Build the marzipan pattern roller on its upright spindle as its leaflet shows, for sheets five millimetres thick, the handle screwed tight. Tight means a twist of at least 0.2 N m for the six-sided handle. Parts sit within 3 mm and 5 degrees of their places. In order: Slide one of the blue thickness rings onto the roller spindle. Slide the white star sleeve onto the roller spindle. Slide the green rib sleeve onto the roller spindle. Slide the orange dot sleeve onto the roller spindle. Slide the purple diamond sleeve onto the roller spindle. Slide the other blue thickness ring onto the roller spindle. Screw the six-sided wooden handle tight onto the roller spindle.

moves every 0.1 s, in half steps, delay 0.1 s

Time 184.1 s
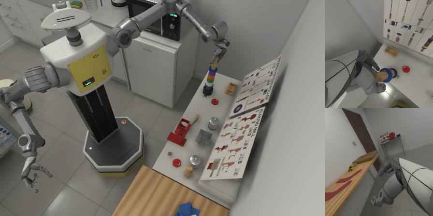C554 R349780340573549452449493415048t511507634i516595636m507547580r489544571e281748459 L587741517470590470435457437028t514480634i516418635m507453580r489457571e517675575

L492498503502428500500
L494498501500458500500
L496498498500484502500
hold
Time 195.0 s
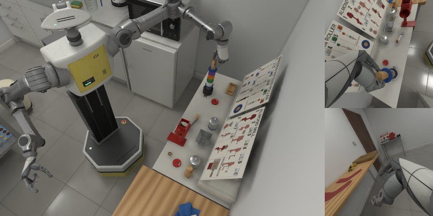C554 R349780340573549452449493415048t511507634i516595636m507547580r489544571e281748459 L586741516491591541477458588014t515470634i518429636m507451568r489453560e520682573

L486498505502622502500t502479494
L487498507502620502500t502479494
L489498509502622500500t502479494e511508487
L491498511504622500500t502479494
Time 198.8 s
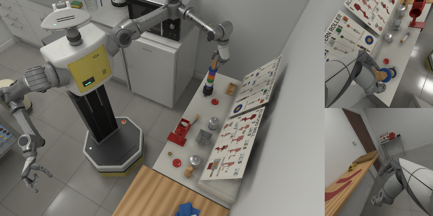C554 R349780340573549452449493415048t511507634i516595636m507547580r489544571e281748459 L587742516474590535447457573029t514480634i516418636m507453580r489457571e520681573

L503496510500380498500
L499496510500380498500
L497498510500380498500
L495498510502378500500
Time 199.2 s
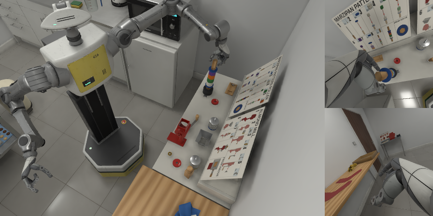C554 R349780340573549452449493415048t511507634i516595636m507547580r489544571e281748459 L587742517457590502410457506029t514480634i516418636m507453580r489457571e518676575

L493498509502378500500
L493498507502384500500
L492498505500402500500
L492498505500426500500
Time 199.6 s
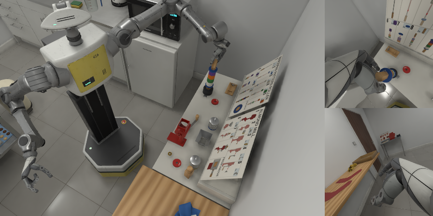C554 R349780340573549452449493415048t511507634i516595636m507547580r489544571e281748459 L587742517471591469438458434029t514480634i516418636m507453580r489457571e517675575

L494498503502460500500
L496498500502486500500
hold
hold
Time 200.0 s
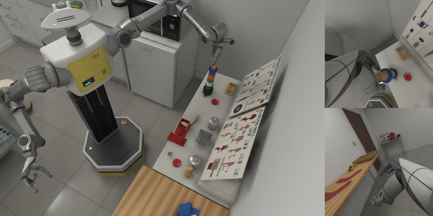C554 R349780340573549452449493415048t511507634i516595636m507547580r489544571e281748459 L587742518484591461464458416029t514480634i516418636m507453580r489457571e518676574

L496496500t500499500i500503500
Lt501495500i500506500
Li500506500
Lt501496500i500506500
Lt501496500i500506499
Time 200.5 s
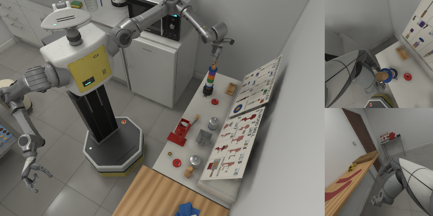C554 R349780340573549452449493415048t511507634i516595636m507547580r489544571e281748459 L586742518483591461464458417022t514476634i517423636m507453580r489457571e518676574

Li500506499
Lt501496500i500505500
Lt500500499i499500500
Lt501492498i501507498m500500499r500499499
L498498498500504500500t501484496i502515495m500500496r500500497
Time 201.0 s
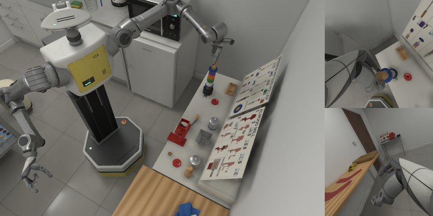C554 R349780340573549452449493415048t511507634i516595636m507547580r489544571e281748459 L586742518483591462464458417017t515474634i516428636m507453580r489457571e518676574

L500498498500520500500t502479495i503520494r500500497
L502498498498544500500t501480495m500500497r500500497e498490500
L504498496498576500500t501480495i503519494m500500497r500500497
L503498492498600500500t501480495m500500497r500500497
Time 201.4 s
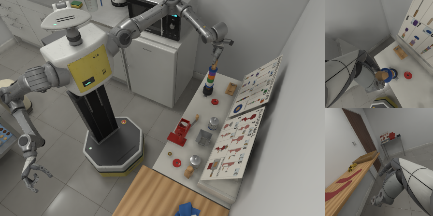C554 R349780340573549452449493415048t511507634i516595636m507547580r489544571e281748459 L587742517477591465452458423014t515471634i517430635m507453576r489457568e518676574

L501498490500612500500t501481495m500500497r500500497
L501498490498616500500t501481494m500500497r500499497
L499498488498616500500t501481494m500500497r500499497
L495498488498614500500t501481494m500500497r500499497
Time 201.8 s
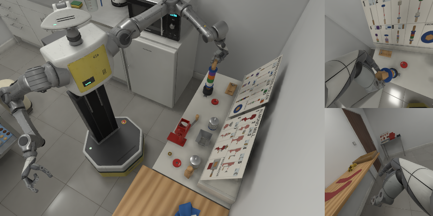C554 R349780340573549452449493415048t511507634i516595636m507547580r489544571e281748459 L587742517459591491412458479014t515471634i517430635m507453572r489456564e517675575

L493498489498614500500t501481495m500499497
L491498491498616502500t501481495r500499498
L489498493500616502500t501481495r500498499
L487498493500614502500t501481495
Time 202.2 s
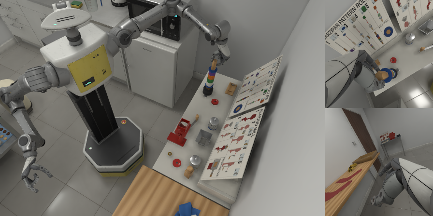C554 R349780340573549452449493415048t511507634i516595636m507547580r489544571e281748459 L587742516466591524426458552014t515471634i517430635m507452568r489455561e519678574

L488498497500614502500t501481494
L486498499500616502500t501481494
L486498501502616500500t501481494i503520493e511518487
L486498503502614500500t501481495e513514485
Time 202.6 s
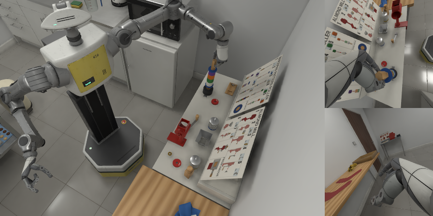C554 R349780340573549452449493415048t511507634i516595636m507547580r489544571e281748459 L586742516495591541489458590014t515471634i517430635m507452568r489453560e521683572

L486498505502616500500t501481495
L489498507502614502500t501481495
L491498509502614500500t501481495
L493498511502614500500t501480495
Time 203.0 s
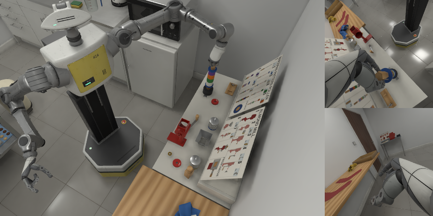C554 R349780340573549452449493415048t511507634i516595636m507547580r489544571e281748459 L585742516528591531560458568014t515471634i518430635m507452568r489453560e523686570

L495498510502614500500t501480495
L497498510504616500500t501480495
L499498510502616498500t501481494
L501498510502612498500t501481494
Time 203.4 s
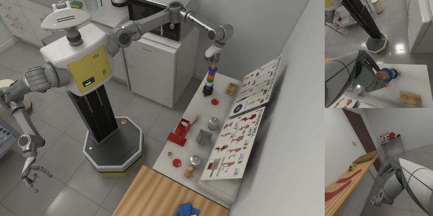C554 R349780340573549452449493415048t511507634i516595636m507547580r489544571e281748459 L585742517542591499591458501014t515471634i518430635m507452568r489453560e523687570

L501498510502594498500t501481494
L503498506502572498500t501481495e496486504
L500498502502540498500t501481495
L498498500500514498500t501481495
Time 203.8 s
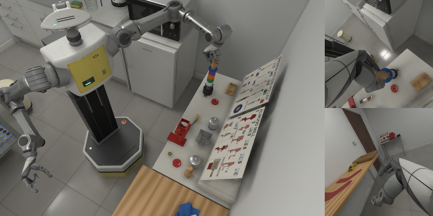C554 R349780340573549452449493415048t511507634i516595636m507547580r489544571e281748459 L585742517532591473570458443014t515471634i518430635m507452568r489453560e522686571

L498498500t501481495
Lt501480495i502519494
Lt501480495
Lt501480495
Lt500490497i501510497
L498496500t500501500i501500500
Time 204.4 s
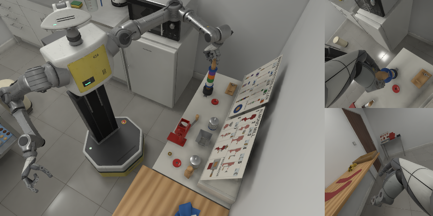C554 R349780340573549452449493415048t511507634i516595636m507547580r489544571e281748459 L585742517531591471567458438014t515471634i517430635m507452568r489453560e522685571

hold
Li501500500
L496498498500494500500t500500499i500499500
L496498498500484500500t500501500
L496498496500464500500t499505500i499495500m500500501
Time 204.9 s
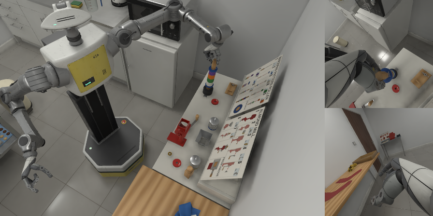C554 R349780340573549452449493415048t511507634i516595636m507547580r489544571e281748459 L585742517531591472567458439017t515473634i518428635m507452568r489453560e522685571

L496498496500440498500t499508500i499492500m500501506r500502505
L493498495500416498500t499506500r500503507
L493498491500398500500t500502500m500500507r500503507
L495498488498388500500i500498500m500500506r500501506
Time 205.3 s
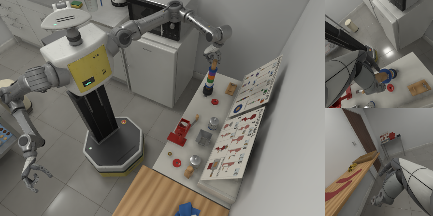C554 R349780340573549452449493415048t511507634i516595636m507547580r489544571e281748459 L585742517541590487586457471027t514480634i517420635m507453573r489456565e523686570

L499498490498384500500m500500505
L501496492500384500500
L501496492500384500500
L503498492498384500500m500500501
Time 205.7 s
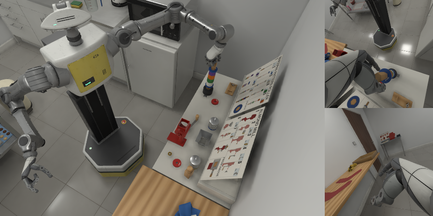C554 R349780340573549452449493415048t511507634i516595636m507547580r489544571e281748459 L586742516537591521579457545028t514480634i517418635m507453579r489457571e524687569

L506498495498382498500
L506498497500384498500
L506496499500384498500
L508496501500384498500e487468513
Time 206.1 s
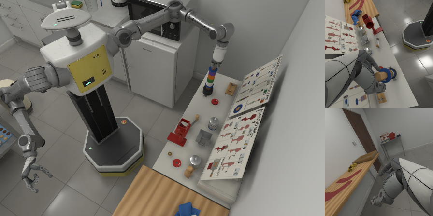C554 R349780340573549452449493415048t511507634i516595636m507547580r489544571e281748459 L586742516508590542518457589028t514480634i517418635m507453580r489457571e522686570

L508498503500384498500
L507498505500384498500
L505498508500384498500
L505496510500384498500
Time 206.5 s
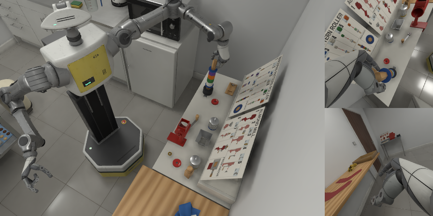C554 R349780340573549452449493415048t511507634i516595636m507547580r489544571e281748459 L587742516473590534445457571028t514480634i517418635m507453580r489457571e520680573

L503498510500384498500
L499498510500384498500
L497498510500382498500
L497496510502382498500
